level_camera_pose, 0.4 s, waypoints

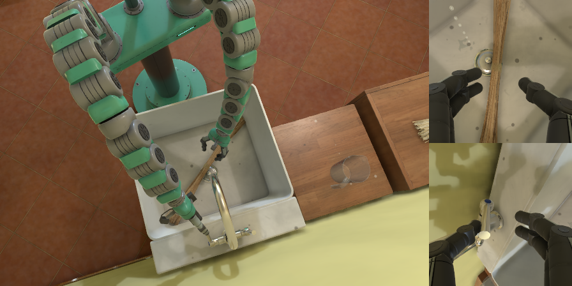R -50 948 -55, 43 72 -54, -50 69 53, 45, tips 0 -35 147, 12 28 147, -12 28 147. L -17 1179 234, -31 86 -41, -86 -7 51, 50, tips 0 34 145, 12 -33 147, -12 -33 147. Camera 1893, 0 97 23, 100 0 0
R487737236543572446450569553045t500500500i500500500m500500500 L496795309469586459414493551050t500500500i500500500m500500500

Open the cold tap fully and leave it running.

R486746241545566441452574546028t500512498m500501500 L501773317475587458410495544049
